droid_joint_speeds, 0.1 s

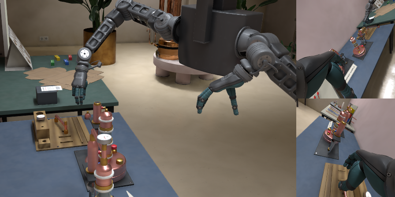R joints 40 105 -79 108 137 -26 -72, 353 -506 184, -1 -1 -100, 79 61 -1, 50, tips 15 14 124, 24 79 125, 6 79 125, -10 40 66. L joints 4 57 16 131 89 -91 -18, 390 300 397, 0 -1 -100, -58 82 0, 96, tips 15 12 123, 21 -106 124, 4 -106 125, -13 -107 122. Torso joints 413. Base. Camera 1390 920 851, -68 -64 -35, -70 71 5

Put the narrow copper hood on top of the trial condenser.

[0.23, -0.12, -0.42, -0.52, 0.46, -0.61, -1.26, 0.48, 0.000, 0.000, 0.000, 0.000, 0.000, 0.000, 0.000, 0.000, 0.000, 0.000, 0.000, 0.000, 0.00, 0.00, 0.00, 0.00, 0.00, 0.00, 0.00, 0.00, 0.000, 0.000, 0.000, 0.000, 0.000, 0.000, 0.000, 0.000, 0.000, 0.000, 0.000, 0.000, 0.000, 0.000, 0.000, 0.00]
